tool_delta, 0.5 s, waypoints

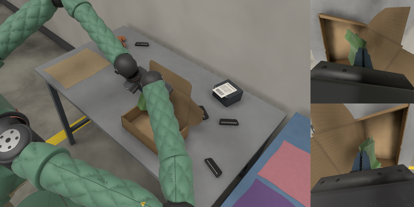R 47 829 805, 26 90 34, -63 42 -65, 4. L -46 831 894, 33 91 27, 63 -42 65, 3. Base. Camera 1052, 0 72 70, 100 -1 0

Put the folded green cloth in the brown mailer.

R525501588526500499496 L484498590474500501502 B500500500
